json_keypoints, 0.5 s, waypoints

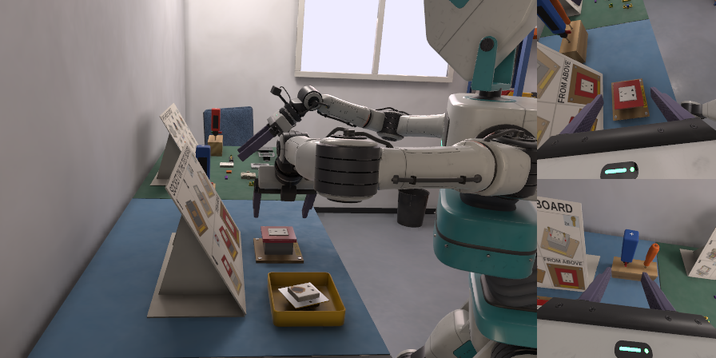R 696 -189 207, 69 30 -66, 40 -92 -1, 70. L 500 34 124, 27 -59 -76, -91 -41 0, 110. Base. Camera 190 1054 507, 31 -91 -27, -94 -33 4
{"right": {"points": [613.9, -224.9, 286.3, 678.4, -147.5, 207.2, 714.1, -229.8, 206.7]}, "left": {"points": [467.8, 104.7, 215.7, 440.3, 7.4, 124.0, 558.9, 60.8, 124.0]}, "base": [0.0, 0.0, 0.000]}

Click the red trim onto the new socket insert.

{"right": {"points": [613.9, -224.7, 285.8, 678.3, -147.4, 206.4, 714.1, -229.7, 206.0]}, "left": {"points": [448.6, 148.8, 263.1, 420.5, 51.6, 171.5, 539.2, 104.7, 171.1]}, "base": [0.0, -0.1, 0.000]}
